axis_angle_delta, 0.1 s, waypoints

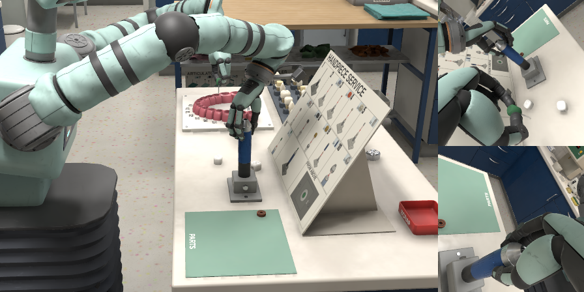R 497 -81 142, 1 -1 -100, -78 -63 0, 22, tips 12 22 104, 20 56 105, 5 57 106. L 455 130 185, 0 0 -100, -34 94 0, 4, tips 15 -27 90, 16 -48 92, 5 -38 54. Base. Camera 367 -1280 642, 6 91 -40, 100 -6 0

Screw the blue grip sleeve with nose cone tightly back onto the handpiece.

right position: 0.0 0.0 0.0; rotation: 0.01 0.01 -1.00 28.5; gripper: 0.7; thumb: 0.3 1.3 -0.3; index: -0.1 -0.6 -0.2; middle: 0.1 -0.8 -0.3
left position: 0.0 0.0 0.0; rotation: -0.41 -0.31 0.86 0.5; gripper: 0.1; thumb: 0.0 -0.3 -0.1; index: 0.0 0.4 -0.2; middle: 0.0 0.1 0.1
base: 0.0 0.0 0.0
